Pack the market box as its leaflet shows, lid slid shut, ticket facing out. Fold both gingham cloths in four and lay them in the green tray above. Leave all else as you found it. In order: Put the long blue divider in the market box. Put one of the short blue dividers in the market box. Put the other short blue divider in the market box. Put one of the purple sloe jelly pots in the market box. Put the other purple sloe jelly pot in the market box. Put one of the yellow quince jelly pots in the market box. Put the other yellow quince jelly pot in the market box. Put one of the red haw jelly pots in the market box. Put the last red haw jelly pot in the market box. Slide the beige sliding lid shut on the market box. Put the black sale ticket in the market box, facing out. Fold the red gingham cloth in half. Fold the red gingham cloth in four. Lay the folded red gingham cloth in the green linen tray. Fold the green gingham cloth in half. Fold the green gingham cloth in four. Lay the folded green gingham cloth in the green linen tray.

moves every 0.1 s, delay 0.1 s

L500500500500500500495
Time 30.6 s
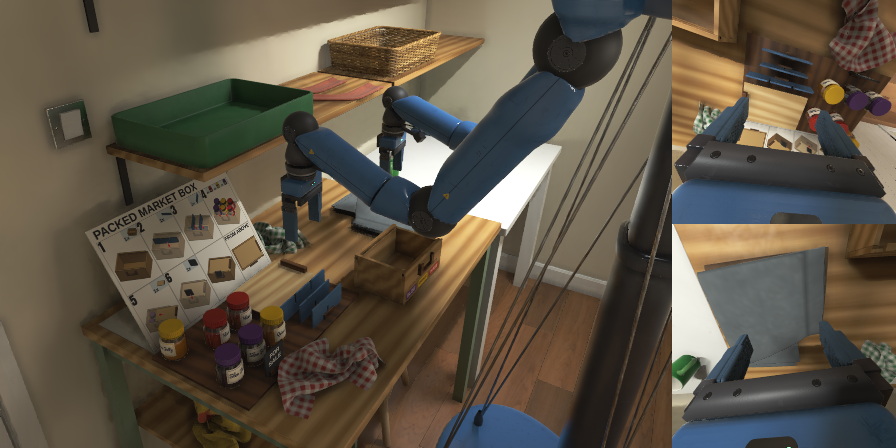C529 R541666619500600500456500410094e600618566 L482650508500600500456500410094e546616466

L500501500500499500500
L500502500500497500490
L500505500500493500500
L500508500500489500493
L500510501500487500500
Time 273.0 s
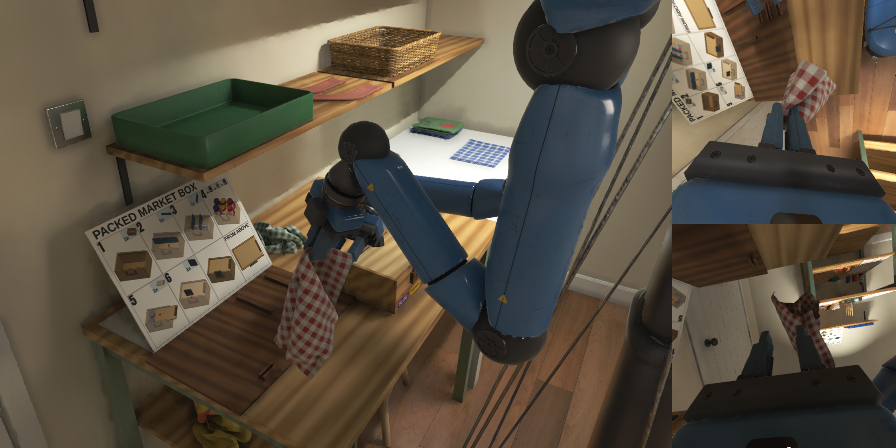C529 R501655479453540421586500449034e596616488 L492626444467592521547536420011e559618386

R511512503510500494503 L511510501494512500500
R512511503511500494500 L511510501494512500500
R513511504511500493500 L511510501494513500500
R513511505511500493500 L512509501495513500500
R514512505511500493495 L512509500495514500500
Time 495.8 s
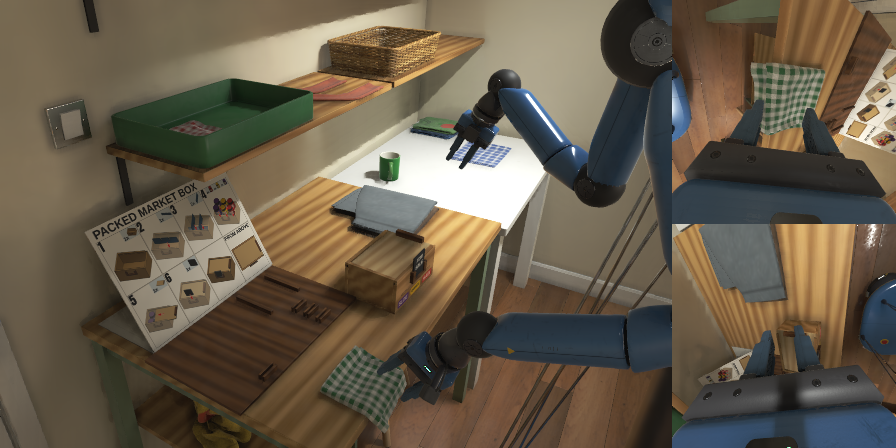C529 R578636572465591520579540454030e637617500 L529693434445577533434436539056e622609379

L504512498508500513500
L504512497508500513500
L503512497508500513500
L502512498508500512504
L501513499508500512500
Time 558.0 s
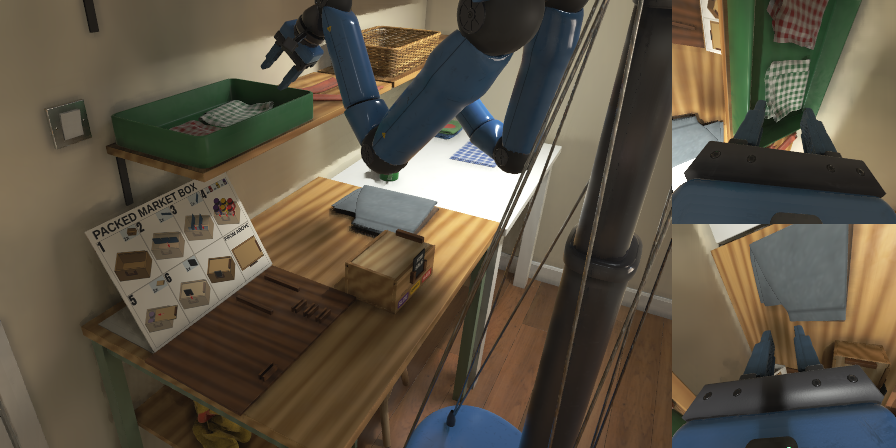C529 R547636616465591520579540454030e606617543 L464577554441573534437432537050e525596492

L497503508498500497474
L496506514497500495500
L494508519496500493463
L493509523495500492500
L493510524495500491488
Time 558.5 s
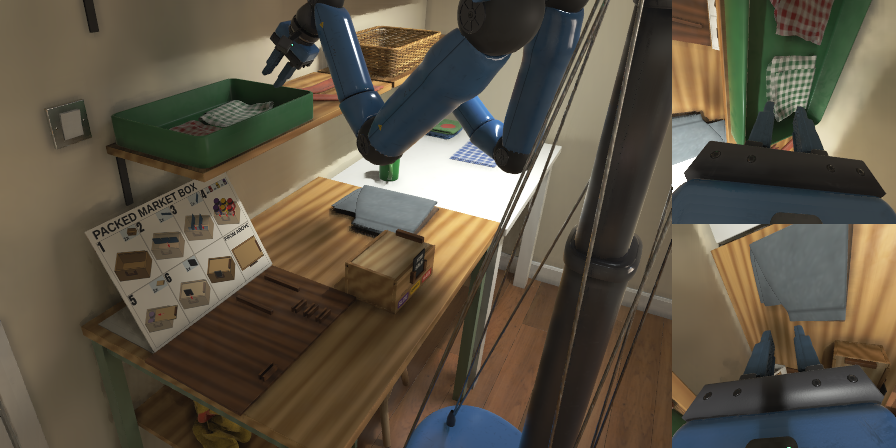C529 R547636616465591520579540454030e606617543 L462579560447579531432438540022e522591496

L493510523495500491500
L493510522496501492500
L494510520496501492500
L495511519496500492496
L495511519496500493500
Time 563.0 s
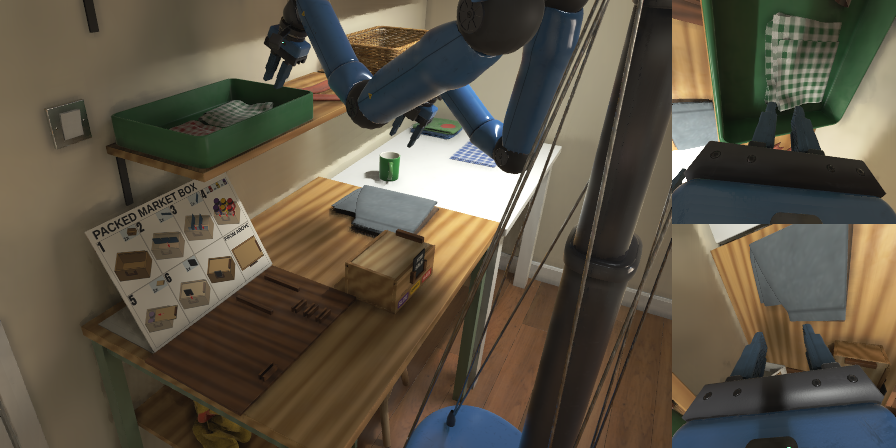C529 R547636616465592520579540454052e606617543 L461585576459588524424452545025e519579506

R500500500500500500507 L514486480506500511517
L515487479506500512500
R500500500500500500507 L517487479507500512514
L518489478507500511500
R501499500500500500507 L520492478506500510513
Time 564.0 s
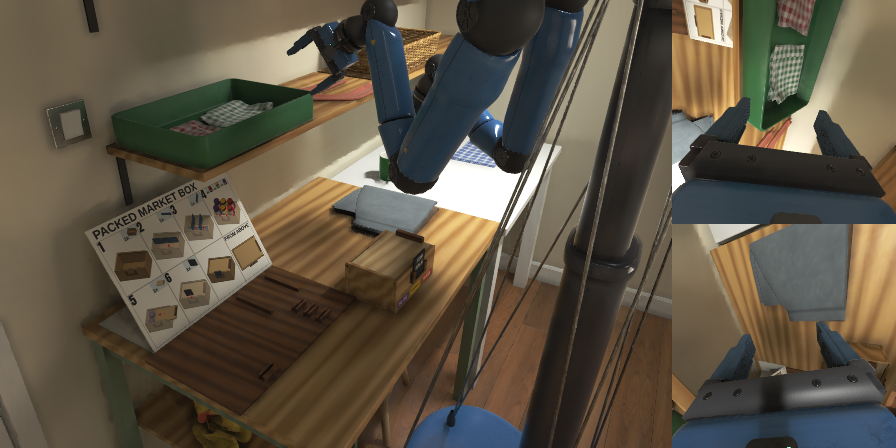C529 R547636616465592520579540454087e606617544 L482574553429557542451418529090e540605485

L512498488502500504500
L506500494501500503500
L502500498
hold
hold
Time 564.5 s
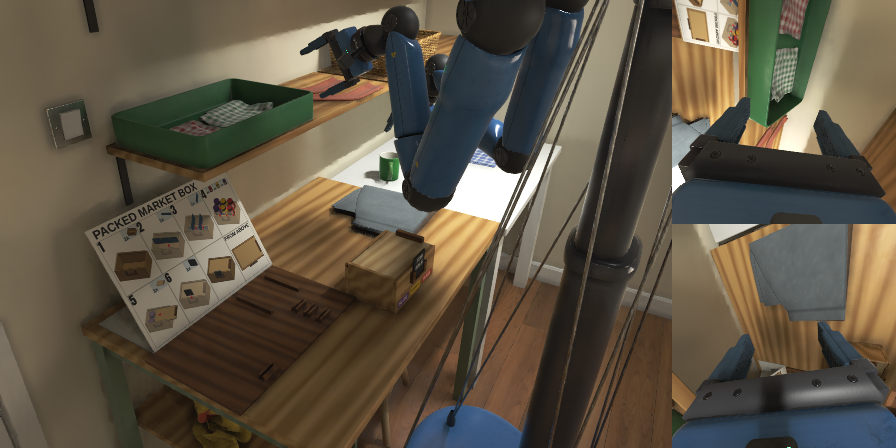C529 R547636616465592520579540454090e606617544 L487573547425550544457413526090e545609478

hold
hold
hold
hold
hold
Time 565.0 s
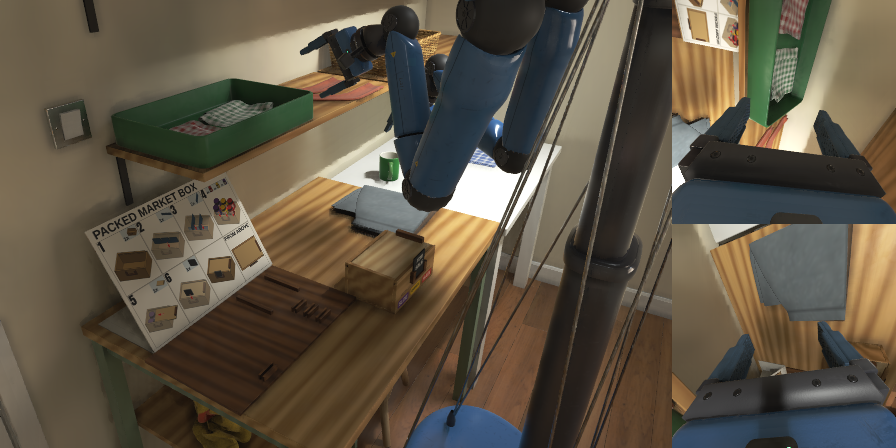C529 R547636616465592520579540454090e606617544 L487573547425550544457413526090e545609479

hold
hold
hold
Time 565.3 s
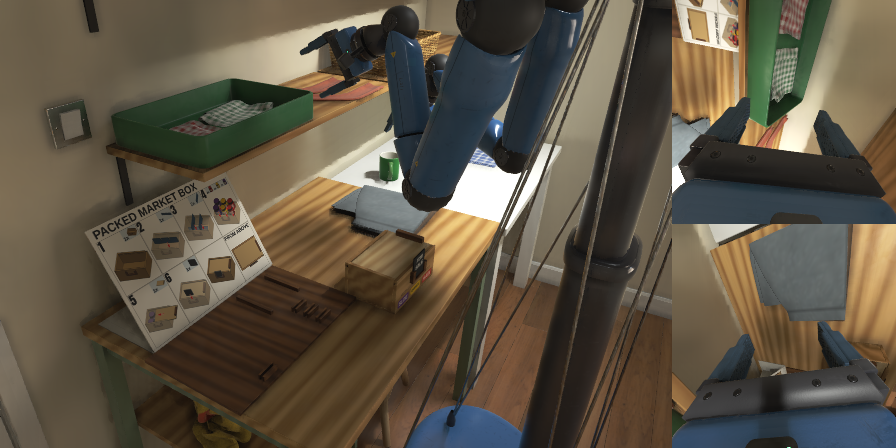C529 R547636616465592520579540454090e606617544 L487573547425550544457413526090e545609479

hold
hold
hold
hold
hold
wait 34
done
